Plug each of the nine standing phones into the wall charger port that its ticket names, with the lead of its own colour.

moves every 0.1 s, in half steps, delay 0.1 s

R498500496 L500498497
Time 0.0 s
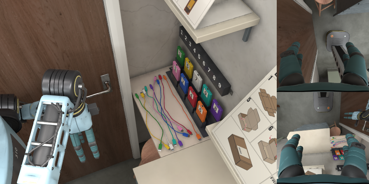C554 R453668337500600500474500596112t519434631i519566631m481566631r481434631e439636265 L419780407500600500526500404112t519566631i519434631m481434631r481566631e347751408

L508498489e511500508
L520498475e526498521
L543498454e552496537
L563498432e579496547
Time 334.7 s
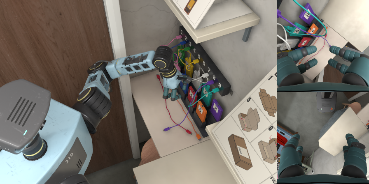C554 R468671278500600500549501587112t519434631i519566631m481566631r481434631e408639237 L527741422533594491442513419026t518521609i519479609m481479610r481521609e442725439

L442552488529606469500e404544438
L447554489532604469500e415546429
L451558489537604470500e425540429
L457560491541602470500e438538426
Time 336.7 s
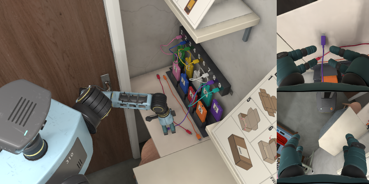C554 R468671278500600500549500587112t519434631i519566631m481566631r481434631e408639237 L520803418524597503491500600026t518521609i519479609m481479610r481521609e430743422

hold
hold
hold
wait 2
L500498500
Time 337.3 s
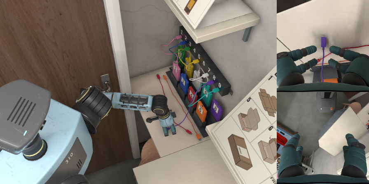C554 R468671278500600500549500587112t519434631i519566631m481566631r481434631e408639237 L520804418525597503491499600026t518521609i519479609m481479610r481521609e431743422

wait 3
L497498500
hold
hold
L500510500
L502522501
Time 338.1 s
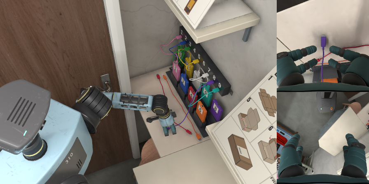C554 R468671278500600500549500587112t519434631i519566631m481566631r481434631e408639237 L521804418525597503491499600026t518521609i519479609m481479610r481521609e431743422

L504532501
L506534502i500501499m500501499r500499499
L506530502t500497498i500505497m500505497r500495497
L504524501501502498500t500499500i500501500m500501500r500499500
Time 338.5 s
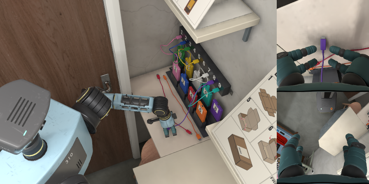C554 R468671278500600500549500587112t519434631i519566631m481566631r481434631e408639237 L521809418524597503491500600026t518521609i519479609m481479609r481521609e432744422

L502516501t500496498i500505498m500505498r500495498
Lt500500501i500499501m500499501r500501501
L498502499500500500500t500497499i500504499m500504499r500496499
Lt500496501i500504501m500504501r500496501
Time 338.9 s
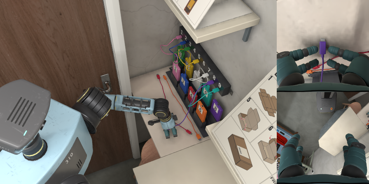C554 R468671278500600500549500587112t519434631i519566631m481566631r481434631e408639237 L522812418525597503491499600019t518518608i519483608m481483608r481517608e433745421

Li500504501
Lt500496501i500504501m500504501r500496501
Lt500495501i500504501m500504501r500496501
Lt500497500i500502500m500505500r500495500
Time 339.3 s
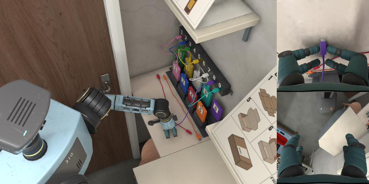C554 R468671278500600500549500587112t519434631i519566631m481566631r481434631e408639237 L522812418525597503491499600012t518514609i519487609m481487609r481513609e434745421

Lt500501499i500499500m500505500r500495500
Lm500505500r500495500
Lm500505500r500495500
Lt500496498i500505497m500503498r500497498
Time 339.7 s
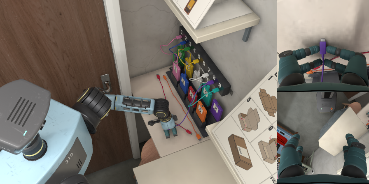C554 R468671278500600500549500587112t519434631i519566631m481566631r481434631e408639237 L522812418525597503491499600012t518514609i519486610m481492609r481508609e434745421

Lt500491494i500513491m500509491r500491491
Lt500487490i500519484m500515484r500485484
Lt500488490i500519483m500516484r500484484
Lt500488491i500518484m500515486r500485486
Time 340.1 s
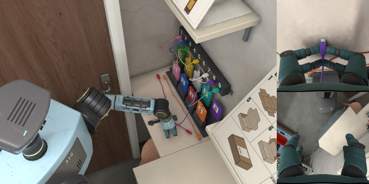C554 R468671278500600500549500587112t519434631i519566631m481566631r481434631e408639237 L522812418525597503491499600007t518511607i519489608m481495607r481505607e434745421

L498494499
L498490499
L497482500t500489492
L497474500e496500499
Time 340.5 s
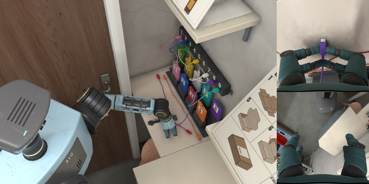C554 R468671278500600500549500587112t519434631i519566631m481566631r481434631e408639237 L522812418525597503491499600006t519511607i519489608m481495606r481505606e434745421

L497460500
L497452500
L497460500
hold
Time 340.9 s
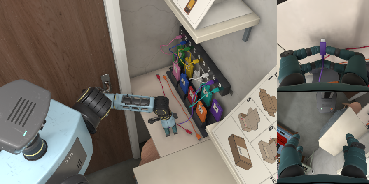C554 R468671278500600500549500587112t519434631i519566631m481566631r481434631e408639237 L522805418525597503491499600006t519511607i519489608m481495606r481505606e433744422

L498490499
hold
hold
L504490481501498491500
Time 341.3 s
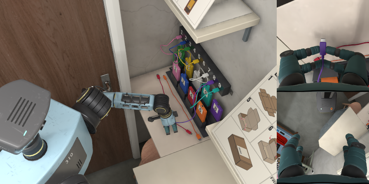C554 R468671278500600500549500587112t519434631i519566631m481566631r481434631e408639237 L522804418525597503491499600006t519511607i519489608m481495606r481505606e433744422

L511482461504496481500
L522468432508492464500
L535452417512488452500
L559430432519482440500
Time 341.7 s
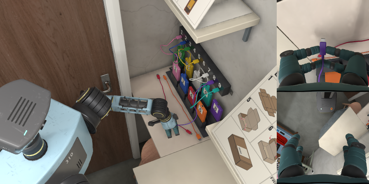C554 R468671278500600499549501587112t519434631i519566631m481566631r481434631e408639237 L526800410539592508487497599006t519511607i519489608m481495606r481505606e429746418

L584412459523478433500e493540431
L601400496526478430500e513538438
L608396521525480431500
L606392537521484434500
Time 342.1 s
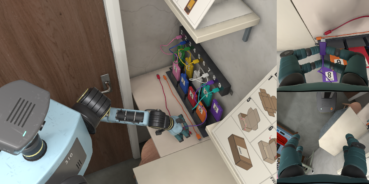C554 R468671278500600500549500587112t519434631i519566631m481566631r481434631e408639237 L539787406564573523475492597006t519511607i519489608m481495606r481505606e429751410

L602388543518488437500
L593380545513492441500
L587376547511496444500
L581372548503500451500
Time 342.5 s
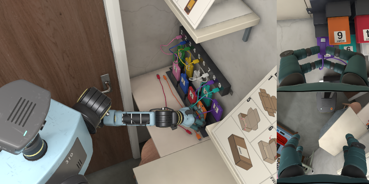C554 R468671278500600500549500587112t519434631i519566631m481566631r481434631e408639237 L556768413583546533466493594006t519511607i519489608m481495606r481505606e435755405

L579378547500502458500
L577412543497502473500
L575452536
L562488530
